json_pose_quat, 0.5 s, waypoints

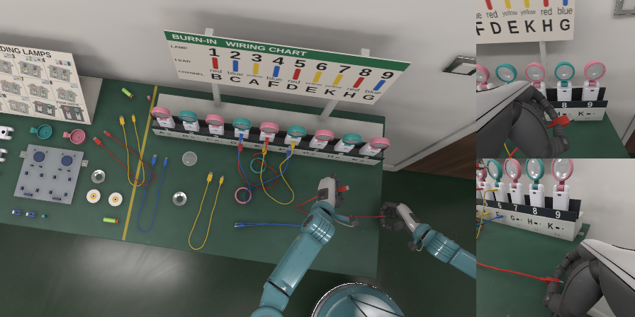R 485 160 31, -7 62 -78, 99 11 0, 0, tips 18 35 106, 19 54 108, 7 44 67. L 525 343 190, 21 -58 -79, -94 -35 0, 4, tips 18 -33 106, 18 -60 109, 6 -44 68. Base. Camera 287 637 1357, 24 3 -97, 15 -99 1
{"right": {"position": [0.485, 0.160, 0.031], "rotation": [0.249, -0.629, -0.702, -0.221], "gripper": 0.000, "thumb": [0.018, 0.035, 0.106], "index": [0.019, 0.054, 0.108], "middle": [0.007, 0.044, 0.067]}, "left": {"position": [0.525, 0.343, 0.190], "rotation": [0.186, 0.776, -0.541, 0.267], "gripper": 0.004, "thumb": [0.018, -0.033, 0.106], "index": [0.018, -0.060, 0.109], "middle": [0.006, -0.044, 0.068]}, "base": [0.000, 0.000, 0.000]}

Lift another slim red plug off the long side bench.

{"right": {"position": [0.491, 0.156, 0.044], "rotation": [0.235, -0.617, -0.710, -0.245], "thumb": [0.018, 0.037, 0.106], "index": [0.020, 0.051, 0.106], "middle": [0.007, 0.044, 0.068]}, "left": {"position": [0.528, 0.342, 0.181], "rotation": [0.175, 0.793, -0.518, 0.270], "gripper": 0.000, "thumb": [0.017, -0.034, 0.105], "index": [0.019, -0.055, 0.107], "middle": [0.006, -0.043, 0.068]}, "base": [0.000, 0.001, 0.000]}
